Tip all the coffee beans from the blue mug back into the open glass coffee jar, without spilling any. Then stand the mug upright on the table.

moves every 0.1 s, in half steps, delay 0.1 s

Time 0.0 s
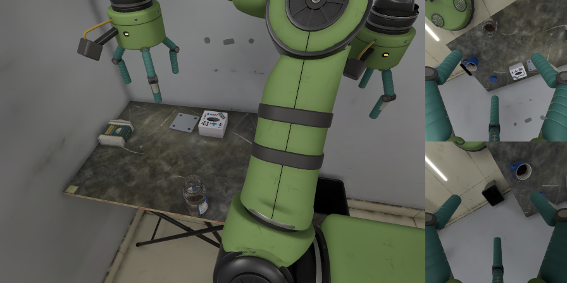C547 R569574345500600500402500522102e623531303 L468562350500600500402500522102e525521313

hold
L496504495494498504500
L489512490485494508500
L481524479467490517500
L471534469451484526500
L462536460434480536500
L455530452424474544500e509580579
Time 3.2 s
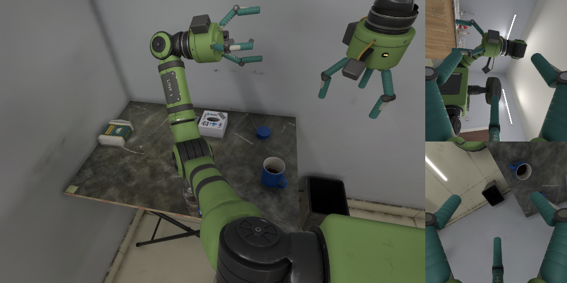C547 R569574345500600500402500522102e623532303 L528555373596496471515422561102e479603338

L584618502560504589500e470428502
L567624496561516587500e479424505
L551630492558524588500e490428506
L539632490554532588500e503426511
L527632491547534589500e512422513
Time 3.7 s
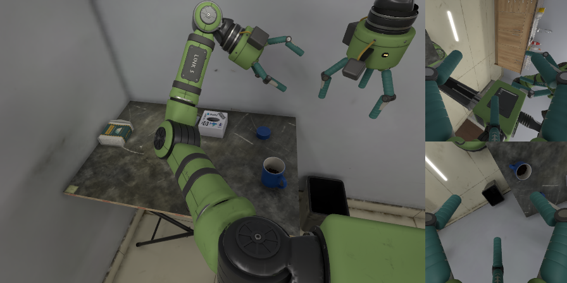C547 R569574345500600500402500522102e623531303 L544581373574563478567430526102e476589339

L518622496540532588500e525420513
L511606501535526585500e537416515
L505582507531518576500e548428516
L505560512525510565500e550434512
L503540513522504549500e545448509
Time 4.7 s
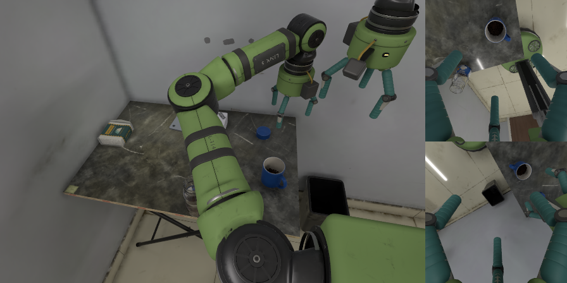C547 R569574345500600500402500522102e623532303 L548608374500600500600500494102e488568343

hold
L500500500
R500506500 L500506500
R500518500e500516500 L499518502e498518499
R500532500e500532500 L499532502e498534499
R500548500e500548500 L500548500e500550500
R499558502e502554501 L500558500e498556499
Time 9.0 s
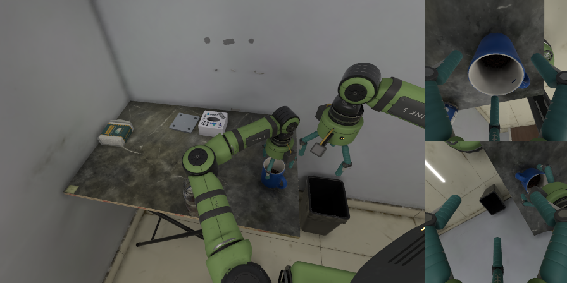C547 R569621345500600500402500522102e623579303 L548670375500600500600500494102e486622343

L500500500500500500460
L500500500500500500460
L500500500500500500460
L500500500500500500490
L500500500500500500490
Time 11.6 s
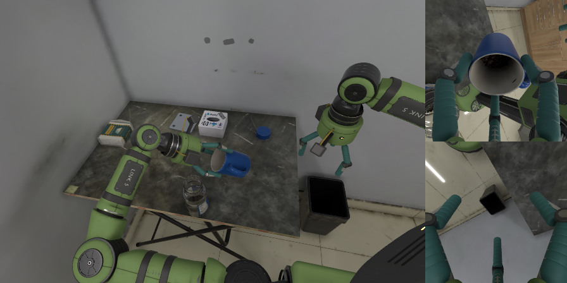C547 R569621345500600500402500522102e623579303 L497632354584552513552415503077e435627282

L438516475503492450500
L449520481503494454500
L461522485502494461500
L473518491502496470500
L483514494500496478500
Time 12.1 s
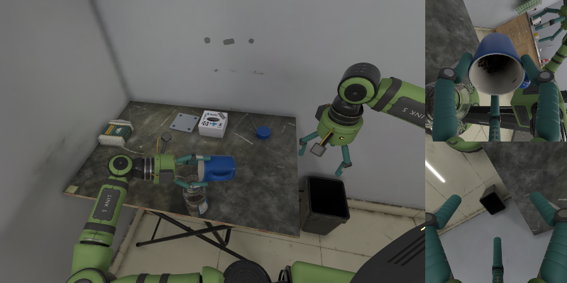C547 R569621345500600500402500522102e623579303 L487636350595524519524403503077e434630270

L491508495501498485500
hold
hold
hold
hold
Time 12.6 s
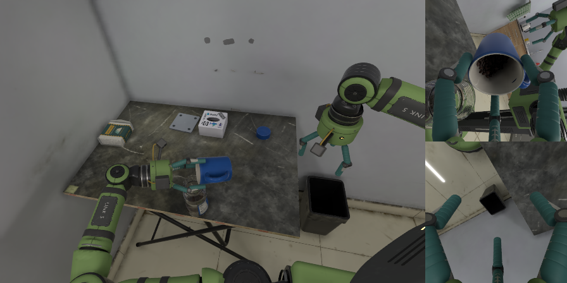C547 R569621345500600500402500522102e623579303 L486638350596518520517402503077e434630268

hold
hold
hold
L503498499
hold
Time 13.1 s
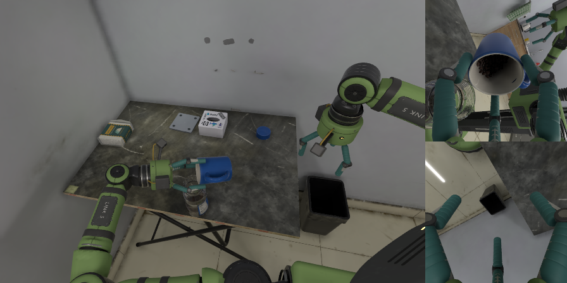C547 R569621345500600500402500522102e623579303 L486638350596518520518402503077e434630268

hold
L500498500499500497500
hold
L498500499500500496500
L496502498502500492500
L495506497503500486500
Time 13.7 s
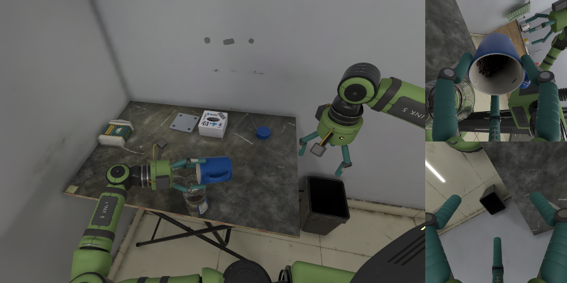C547 R569622345500600500402500522102e623579303 L486638350597516519516401504077e434630268

L490508497506500476500
L487508498506500470500
L486506497507500465500
L486504497507500465500
L488504496506500467500
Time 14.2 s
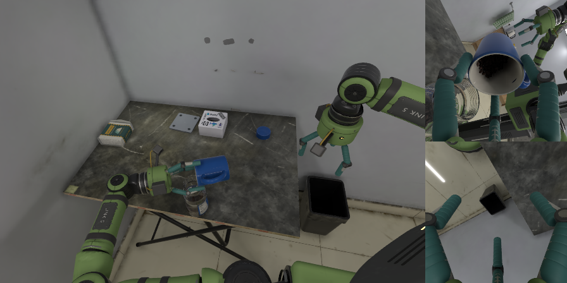C547 R569622345500600500402500522102e623579303 L483639349598494520494400499077e434632269

L490504497506500470500
L493504496506500471500
L492502498506500474500
L495500497505500478500
L494500499503500481500
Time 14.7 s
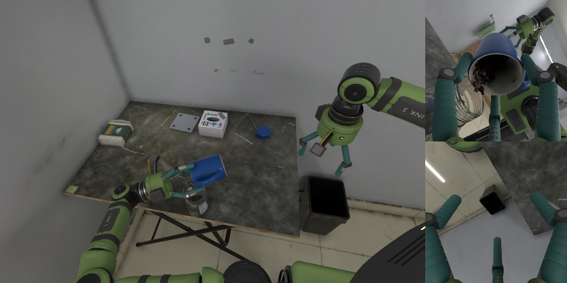C547 R569622345500600500402500522102e623579303 L481640349595475519475403495077e434634271

L496500498504500484500
L498500499503500486500e501510507
L498498499504500488500
L498498499500500491500
L498498499502500492500
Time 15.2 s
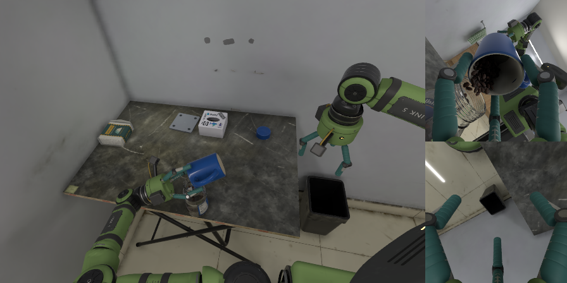C547 R569622345500600500402500522102e623579303 L480640349593467519468406493077e434635272

hold
L501500498501502494500
L500498500501502494500
hold
L500498500501500494500
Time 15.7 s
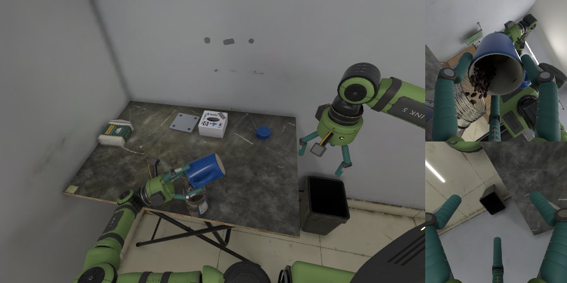C547 R569621345500600500402500522102e623579303 L480640349591463518464407493077e434635274

hold
L501500498
L500500500502500496500
L498500499501500494500
hold
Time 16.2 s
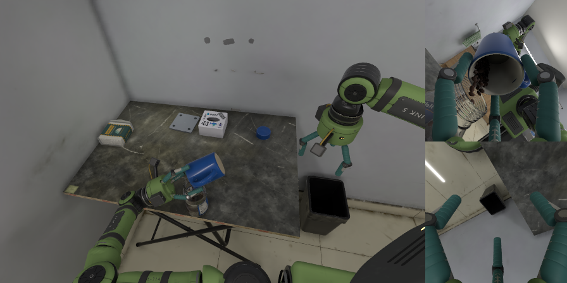C547 R569621345500600500402500522102e623579303 L480641348590461518462408493077e434636274

L498498499501500494500
hold
L500498500502500496500
L500498500500500496500
L498498499501500494500
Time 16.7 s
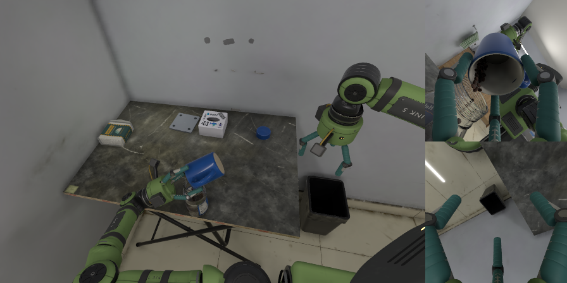C547 R569622345500600500402500522102e623579303 L480641348589458517459409492077e434636275

hold
hold
L501500498500500496500
L500500500
L500500500501500494500
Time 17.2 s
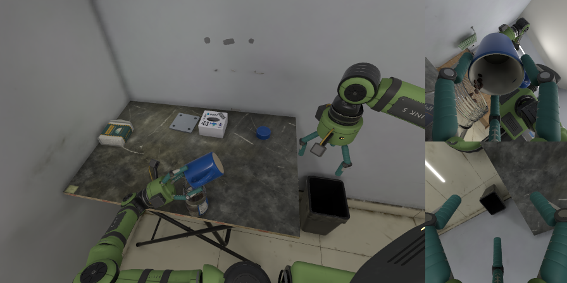C547 R569621345500600500402500522102e623579303 L480641348588456518457410492077e434636275

hold
L498500499503500495500
hold
L499500497501500494500
hold
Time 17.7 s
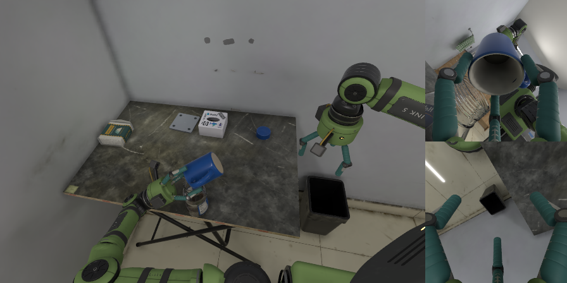C547 R569622345500600500402500522102e623579303 L479641348587453517454412491077e434636276

L501498498501500494500
L498498499501500494500
L498498499501500494500
L496498500502500492500
L496498498502500492500
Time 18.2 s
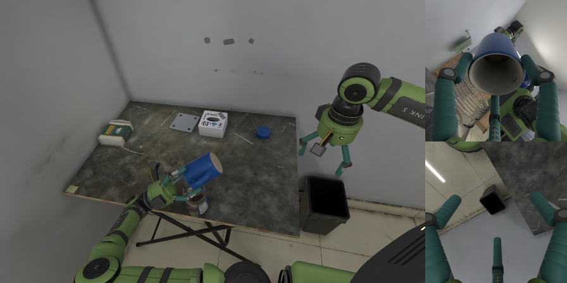C547 R569622345500600500402500522102e623579303 L479641348585450517451414491077e434636277

L496498498502500492500e501496512
L498498499501500494500e500492509
hold
hold
hold
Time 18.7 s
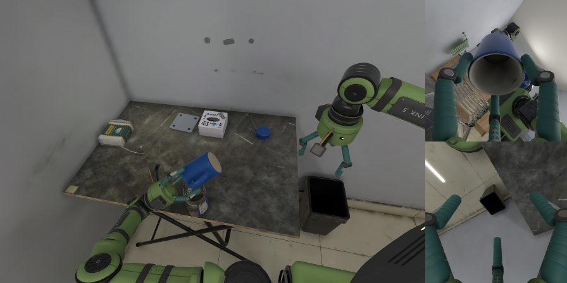C547 R569622345500600500402500522102e623579303 L478641348583447517448415490077e434635279

hold
hold
L502494501500500504500
L506490501498500513500
L509484500496500525500
L513478500493500535500
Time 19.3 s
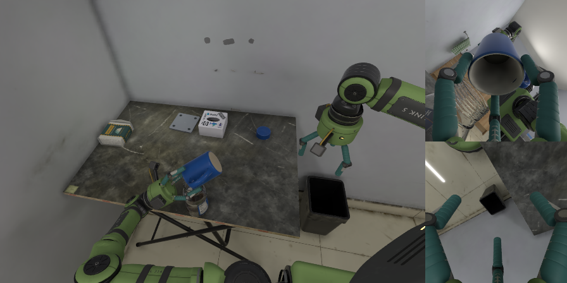C547 R569622345500600500402500522102e623579303 L479640348586452517453412491077e434635277

R501500498 L514470503492500547500
L516462504492500556500
L519454507493502562500
L524452510495504563500
L535454515495506563500
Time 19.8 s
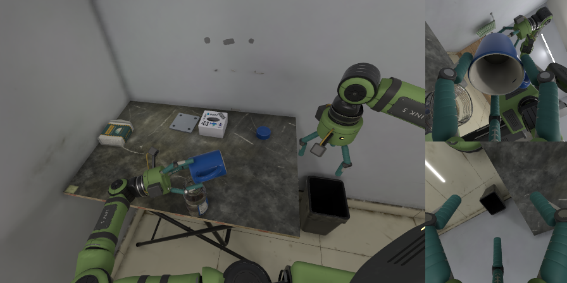C547 R569622345500600500402500522102e623579303 L483633349598491517491400496077e434631270

L545462521495506563500
L557472525495506563500
L567482527497506563500
L575490529498506562500
L581498535498506562500
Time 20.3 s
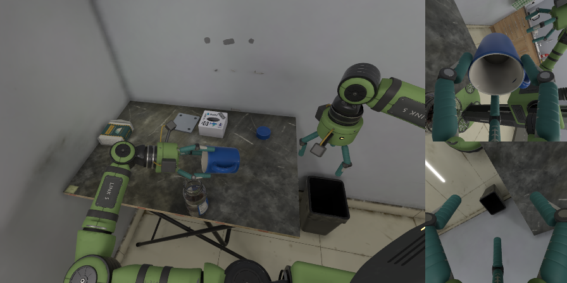C547 R569622345500600500402500522102e623579303 L496628355590542512542409499077e434627281

L587508536496506561500
L593516538495506563500
L599524539495504563500e554482635
L603532541497504563500e571470639
L607542541497504563500
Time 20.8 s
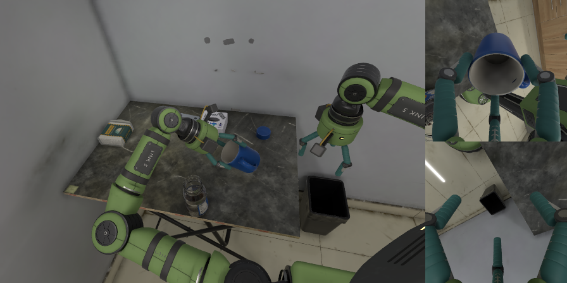C547 R569621345500600500402500522102e623579303 L513632362566575507575434499077e443625307

L610554540497506563500
L612566541497506563500
L610578540497508563500
L603588537497506563500
L594596532496506561500
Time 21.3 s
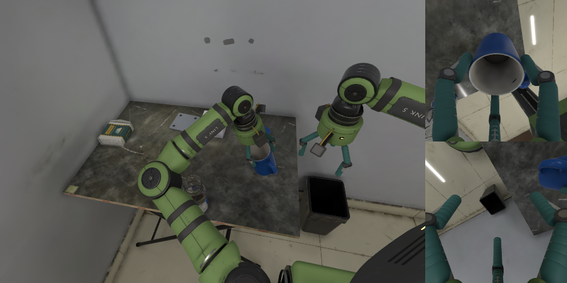C547 R569622345500600500402500522102e623579303 L536646370525597502597475496077e468618334

L577598526497504550500
L557596520498504535500
L537584512
L519570507499502506500
L508550502
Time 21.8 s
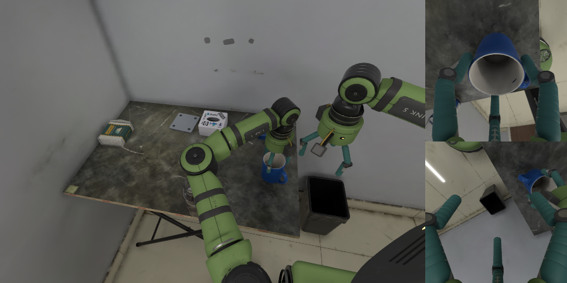C547 R569622345500600500402500522102e623579303 L548666375500600500600500494077e486621343

L504536500
L503522499
L500514500
hold
hold
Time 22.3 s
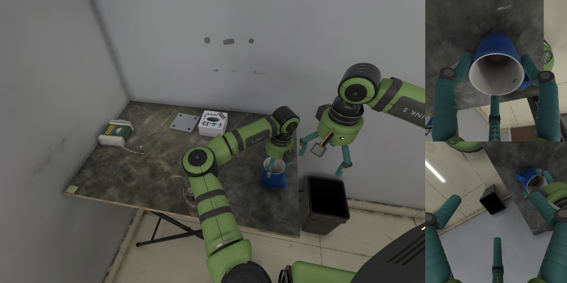C547 R569622345500600500402500522102e623579303 L548670375501600500600500494077e486623343

hold
L500502500499500502524
hold
hold
hold
L500498500
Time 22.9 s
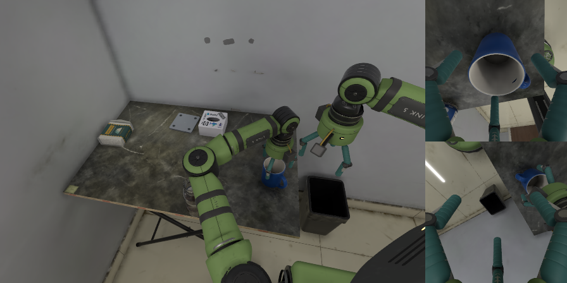C547 R569622345500600500402500522102e623579303 L548670375500600500600500494102e487623343

L500488500
L500472500
L500446500
L500422500
L501406498e510444494
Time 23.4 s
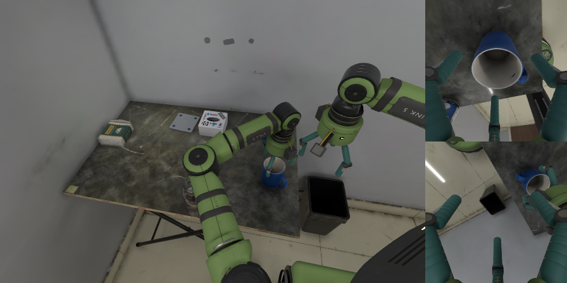C547 R569622345500600500402500522102e623579303 L548663375500600500600500494102e488620343

L501400498e513426488
L501414498e510424485
L500434500e509440487
L500462500e505464491
Le503482495
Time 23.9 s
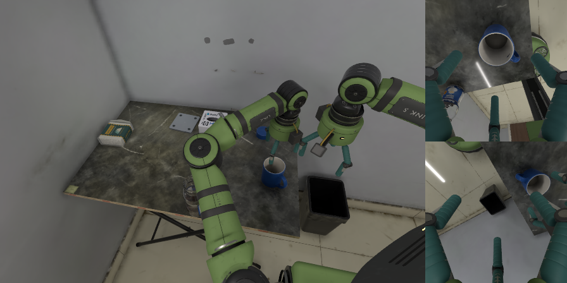C547 R569621345500600500402500522102e623579303 L548647375500600500600500494102e490607341

hold
hold
hold
hold
hold
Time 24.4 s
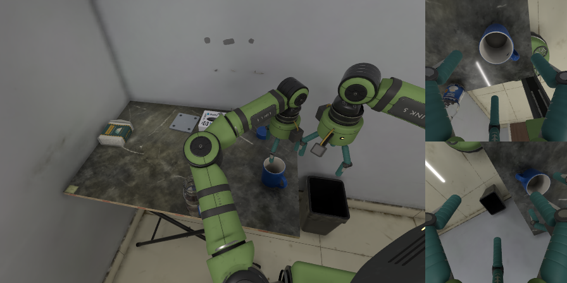C547 R569622345500600500402500522102e623579303 L548646375500600500600500494101e490606341

hold
L499502502
hold
hold
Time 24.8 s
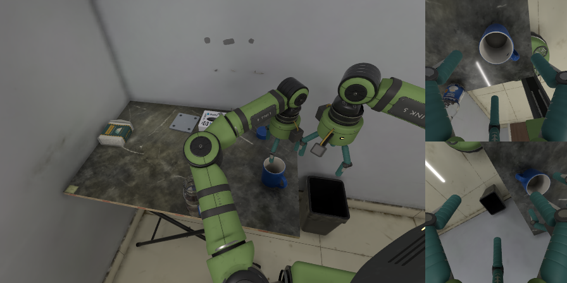C547 R569622345500600500402500522102e623579303 L548646375500600500600500494102e490607341

hold
hold
hold
hold
hold
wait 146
done
